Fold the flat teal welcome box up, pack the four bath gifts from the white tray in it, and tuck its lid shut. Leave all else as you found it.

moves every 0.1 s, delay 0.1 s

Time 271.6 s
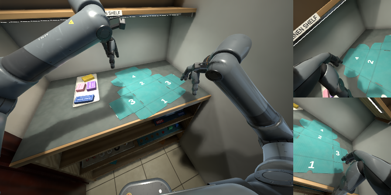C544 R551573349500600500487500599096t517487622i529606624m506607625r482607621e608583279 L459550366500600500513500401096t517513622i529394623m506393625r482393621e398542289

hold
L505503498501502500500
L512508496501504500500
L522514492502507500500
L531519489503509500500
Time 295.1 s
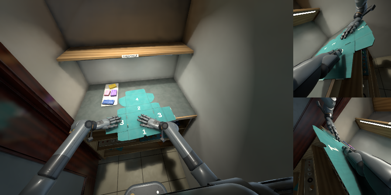C543 R500681349463590522424457549027t558603574i533642597m506652601r478644597e565624249 L428674340513599510428516432029t557397574i533358596m506345599r478356597e401613235

R496504495499500498500m500496505r500499502 L495504499497502501500m500507507
R493504491499502498500i500499502e498501492 L492504499498503501500m500508508
R491504489499503498500m500497504r500498502e499501490 L490504499498503501500m500509509r500501501
R493504491499502498500i500499501r500497503e501500493 L491504499497503501500
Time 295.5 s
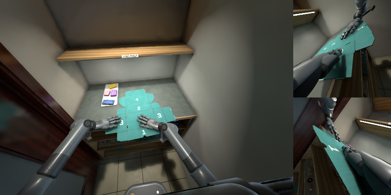C544 R498681347463590523426457551028t558603574i533643597m506653602r478645597e565625245 L426674340513599509426516435029t557397574i533358596m506346600r478356597e400612237

R495504494499501498500i500497503e501500496 L493504499497502501500
R498504497i500497503m500495505r500499501 Lm500509509
Ri500499500m500495506r500498501 Lm500508508
Rm500495505 L498504499498500502500m500508509
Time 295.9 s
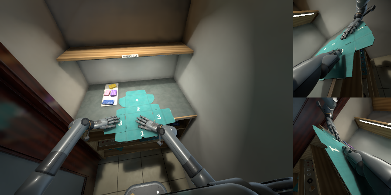C543 R496681345464590524427457553027t558603574i533642598m506652602r478644597e565625244 L424674340514599509424516437028t557397574i533358596m506347600r478356597e399611238

Rm500496504
Ri500499502m500495505r500497503 L497501499r500501500
Ri500498502m500497503r500498503 L496491499m500509510
R500504500i500498502m500497503 L495481499497499501500
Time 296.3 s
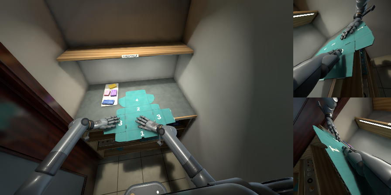C544 R496681345464590524427457553028t558603574i533642597m506653602r478644597e565625244 L424673340513599508424516437028t557397574i533358596m506348602r478357598e399611237

R501504501500498498500i500500501m500497502 L494474500498498499500r500499499
R503503505504496497500i500499502r500499502 L494473503499495497500m500497496
R506502513509494495500i500500501 L494480506499491494500m500494493
R508501518513493494500i500500499m500496504 L496488508499488491500m500493492
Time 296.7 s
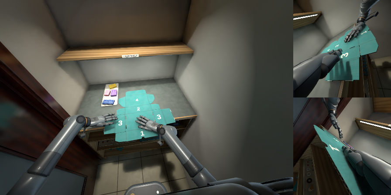C543 R497681347465590528424456548027t558603574i533643597m506652602r478643598e568624247 L422663341516598507428516433025t557397574i533358596m506353608r478356597e397609236

R508500517515494496500r500501499 L497492510499487490500
R505501514517495498500i500499501r500501498 L497493511499487490500
R503503510518498500500m500502498 L498493511499487490500
R502503509518500502500i500501498m500503497 L499494511500487490500
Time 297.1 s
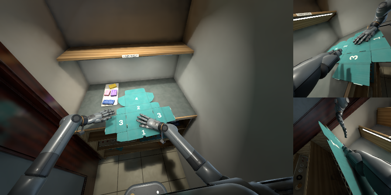C544 R499680353465582545419449530025t559603574i533641599m506648606r478644598e573622251 L421659345529595510445525420028t557397574i533358596m506348601r478356597e399611235

R502504508518500502500t499500501m500503497 L500493512500487490500
R502503509517500502500i500501497m500502498 L500492513499487490500
R502502508514501502500i500501497m500502499 L500492514499487490500
R502502506510501501500t500500501i500502497 L501493513500487491500
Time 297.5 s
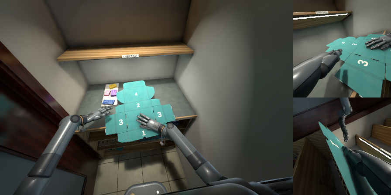C543 R499679356462567564422440516027t559603574i533641599m506652602r478644597e567624250 L421655350540590516467531411028t557397574i533358596m506348601r478356597e402613235

Rt498500500i500502496 L501494511500490493500
Ri500502496 L501496507500494496500
Rt496501500i500502495 L500498504500497498500
R502503503t498500500i500503494
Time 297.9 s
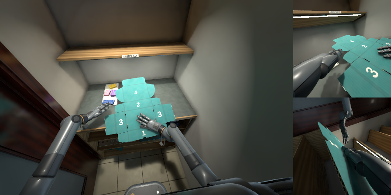C543 R499679357461563567423438513028t559602574i533642598m506653602r478644597e565624249 L421653354546586522481533408028t557397574i533358596m506348601r478356597e404615235

Rt494502500i500503495
Rt497501500i500500499
Rt500499500i500499503 L501502503
Rt502499500 L502506511501501499500
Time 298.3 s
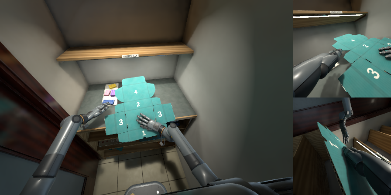C544 R499679357461563567422438513028t555604574i534644593m506653602r478644597e565624249 L421653354546586522482533407028t557397574i533358596m506348601r478356597e405615235

L502511521502502498500
Rt504499500 L503517532503503496500
Rt504499500i500500499 L505520536503505495500
L512518532503507496500
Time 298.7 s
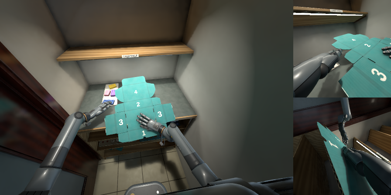C543 R499679357461563567422438513028t556603574i533644596m506653602r478644597e565624249 L422658364551583523480537409028t557397574i533358596m506348601r478356597e408613250

Ri500499500 L518513524502509497500
Rt502499500i500499502 L524509514500510497500
L527506509500510498500
L527505508500509499500
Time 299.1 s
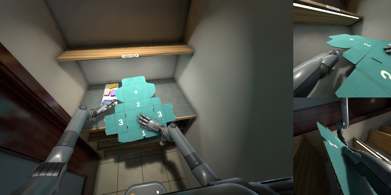C544 R499679357461563567423438513028t557603574i533644595m506653602r478644597e565624249 L431664373558580517469540414028t557397574i533358596m506348601r478356597e413609265

R501503500499501499500t503499500i500499500 L526503509500508500500
R502504497494501498500t504499500i500499501 L523502510501506501500
R502505494488502497500 L519502508501504501500
R503506491484502496500 L511503504500503501500
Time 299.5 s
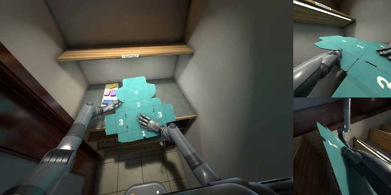C544 R500680356462568563422440518029t559603574i533644595m506654601r478644597e570623249 L442665377559580511460541418028t558397574i533358597m506348601r478356597e418605273

R503506490482502496500t500500501m500499501 L503504501500501501500t501500500
R502505490481502496500 L500504500501500502500i500499500
R502504491481502495500t498501500m500497503 L499504500
R503504492481502494500t499500500m500496504r500498503 L499504500t499500500
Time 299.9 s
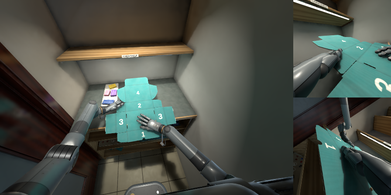C544 R500680351466582546421448534032t560602574i534645594m506656597r478647593e578621251 L444667377558581510459540418028t559397574i533357597m506348601r478356597e419604275

R503505493480502494500i500497503m500495506r500498503 L500504500501500501500i500501501
R504506494479503494500m500496505r501495507 L500504500501501502500i500502502
R504507494480503494500t499501500i499496504r501495506 L500503500
R504507496483502494500i499495505m500494507r501493508 L501502500i500499499
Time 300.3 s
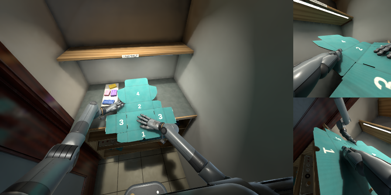C543 R501679348470592524420462547032t559602574i534645594m506658595r478650590e574622250 L443669377557582510458540419027t557397574i533360600m506348601r478356597e419604276

R505508498486502494500i499496505m500493508r501492510 L501501501501500501500i500498497
Rm500492509r501490512 Li500497496
Ri499496505m500492510r501490512 Li501496495
Ri499495506m500491510r501490512 Li501495494
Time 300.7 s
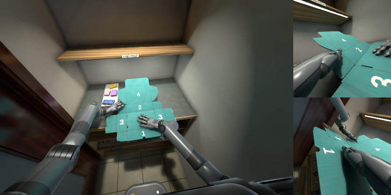C543 R501679347472595515420468552031t558603574i534644594m506657596r478648591e573622251 L443669376556582510457539419026t557397574i533361601m506348601r478356597e420604275

R504510498i499494507m500491511r501491511 Li501494493
Rr501490511 Li501494492
Rm500491511r501489512 L502497500501501500500i501494493
Rm500490511 L505493499501504500500
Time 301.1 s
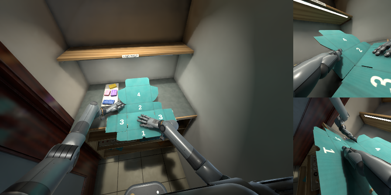C543 R501679347472595515421468552029t558603574i533643596m506655598r478646595e573623251 L443669376556582510457540419028t557397574i533357596m506348601r478356597e420605275

R504511498495500496500m500489512r501490511 L507488494501507501500
Ri499495505 L508484489500510502500i500499499
R503512497m500489511r501490510 L505483483500512503500i500500499
Rm500489511r501491509 L502485479501514503500
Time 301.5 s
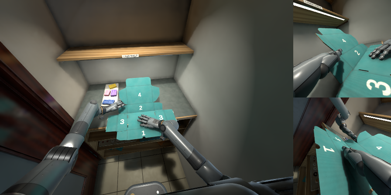C543 R502678347472595516421468552028t558603574i533642598m506653601r478644597e573622251 L445664373556583505449539424030t557397574i534354593m506348601r478356597e417606272

Rr501492508 L500490476501514503500i500500499
Rr501492508 L500495475501514503500
L500501475502513503500i500499498
Ri500497503 L501506475504510502500
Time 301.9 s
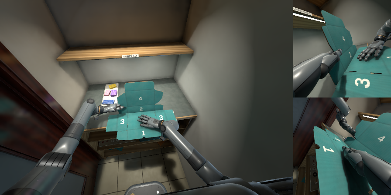C543 R502678347471594516422467553027t558603574i533641598m506653602r478643598e573623251 L445660363553585496434538435029t557397574i534355593m506348601r478356597e413607267

Rr501492507 L502512476506508502500
Ri500498503 L502517477508506503500
Rm500491509r501493507 L502519481508505503500i500501502
Ri500498502r501492508 L501519485508504503500i500502503
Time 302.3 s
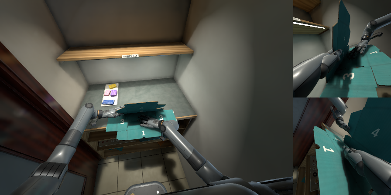C543 R502678347471594516422467553027t558603574i533641598m506653602r478643598e573623251 L446665352550587499427542446030t557397574i534353590m506348601r478356597e412612258

Rr501493507 L501510494504502502500i500503504
Ri500498502 L500498505497500500500t503500500i500503504
Ri500499502r501493508 L499487515492498498500t500499500i499503505
Rm500490510r501492508 L498481521489497498500t500499500i499504505
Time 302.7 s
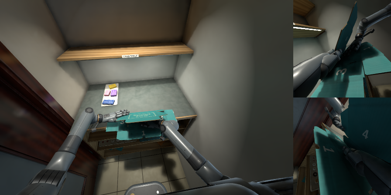C543 R502678347471595516421468553028t558603574i533642597m506653601r478644597e573623251 L446666351549587500426542448030t559397574i534354592m506348601r478356597e412612259

Ri500499502r501492508 L498484524490495498500
Ri499496504r501492508 L498492526494492498500t501500500i499505506
Ri500499501 L499498528497489498500t501500500i499504505
Ri499495505 L500500529498488499500i500502504
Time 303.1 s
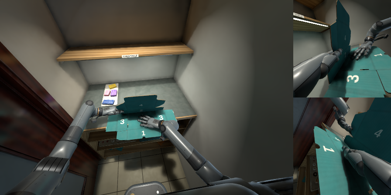C543 R501678347471594516421467553027t558603574i533642598m506653601r478644597e572623251 L445660361553585495433538437027t559397574i533359598m506348601r478356597e413607268

Ri500500499 L491502525499491504500
Ri500500499 L472505518500496511500
Ri500500498r501493507 L459506514500499517500t498500500i500498498
Ri500500498 L455507513499501519500i500497497
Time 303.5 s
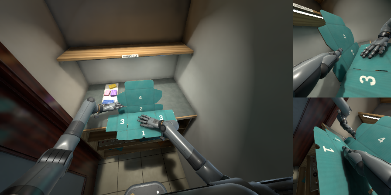C543 R501678347471594515421467553027t558603574i533641598m506653601r478644597e572623251 L437662370545589499436531430027t559397574i533360600m506348601r478356597e412602274

Ri500500498r501494507 L461506511499501517500i500497496
Ri500500497 L471504509500501513500i500498497
L482503506500500509500
Ri500500497 L492502504
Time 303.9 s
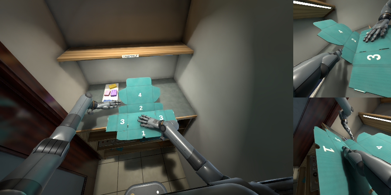C543 R502678347471595516421467553028t558603574i533643597m506653601r478645597e572623251 L422664374524597497430515430027t557397574i533359599m506348601r478356597e411597279

Ri500501497r501494506 Lt500499500i500498497
Ri500501500
Ri500501500m500489511 L501501501
Ri500501501r501493508
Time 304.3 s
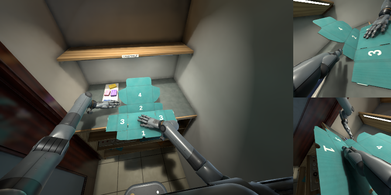C543 R502679347472595516421468553029t558603574i533643594m506654600r478645596e572623251 L421664374522598497430514430026t558397574i533360600m506348601r478356597e411596279

Ri500499502 Lt501500500
Ri500499502m500488512r501492508
Rr501492508
L499503502t497499501
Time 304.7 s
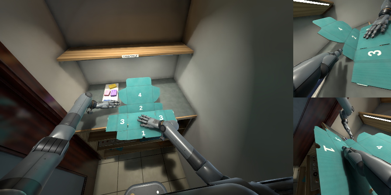C543 R502679347472595516421468553029t558603574i533643596m506654600r478645596e572623251 L421664374522598497430514430027t560397573i533360600m506348601r478356597e411597279

Rm500488512
Rm500487513
Ri500499501r501492508 L500501502t499500500
Lt501500500
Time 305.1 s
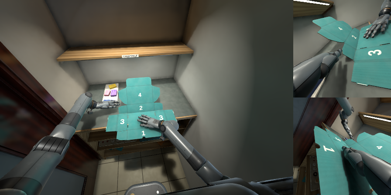C543 R502678347472595516421468553028t558603574i533643596m506653601r478644597e572623251 L421664374522598497430514430026t557396574i533360600m506348601r478356597e411596279

hold
L500501501499502503500
L500501500499505506500
Ri500499501 L501500499499507509500
Rr501493508 L501500499499509512500
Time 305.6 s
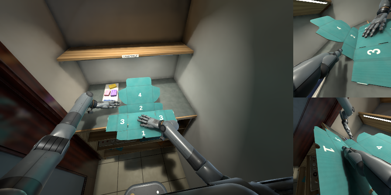C543 R502678347471595516421468553028t558603574i533642596m506653601r478644597e572623251 L421664374516599496426509433027t558397574i533360600m506348601r478356597e411596280

Rm500487513 L502500499499510513500
Ri500499502 L503499498499510513500e496497500
L504497494499509512500
Ri500500501r501493507 L504495490499509511500
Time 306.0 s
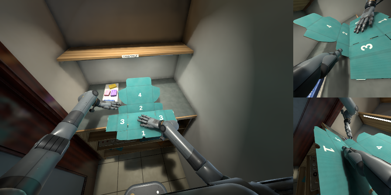C543 R501678347471595516421467553028t558603574i533643597m506653601r478644597e572623251 L421663372496600494417493445027t558397574i533360600m506348601r478356597e409595279

L506492481498508507500
Ri500499501m500487512 L509489475498508503500i500497496
Ri500497503 L514491477500511499500i500497495
L518494484501514497500i500497494
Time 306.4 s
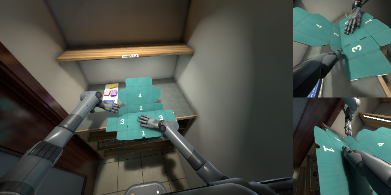C543 R502678347471594516421467552028t558603574i533643597m506653601r478644597e573623251 L424659363486599494412485456027t558397574i533360600m506348601r478356597e404599271

Ri500499501m500487512 L522500489501515496500
Ri500501499 L525505491500515496500i500497494
L529509493500514497500
Ri500501499 L531510496500512497500i500501502m500500501
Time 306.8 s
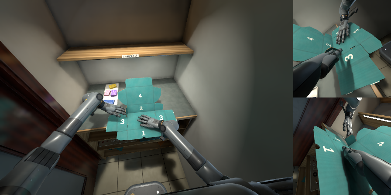C543 R502678347471594516421467553028t558603574i533643597m506653601r478644597e573623251 L434659358491600498403490476028t558397574i533357594m506349602r478356597e405601270

L527511505500508498500
L520511514i500502504m500499500r500499500
L515510516i500500501
L512506512
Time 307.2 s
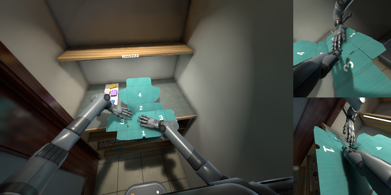C543 R501678347472595516421468553028t558603574i533643596m506653601r478644597e572623251 L445663360493600499401493485028t558397574i533358597m506347602r478355597e412600276

L507496500r500502502
R502511498 L503486488500500499500r500503503
R501504497r501494507 L502478482500500496500r500502502
R501496498 L504474483499500495500r500499499
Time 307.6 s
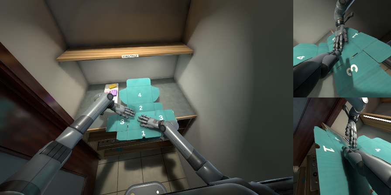C543 R501678347472595515421468552028t558603574i533643596m506653601r478644597e573623251 L448660358494600499401494485028t558397574i533357596m506347602r478358600e409602272

R501489498495499496500m500488512 L507470491498501493500r500497496
R504485499m500490510r501495505 L511472499497502492500r500498497
R518480500496501496500m500491508r500501499 L520495511497502493500
R533476501496504495500m500496504r500504495 L528519521497502495500
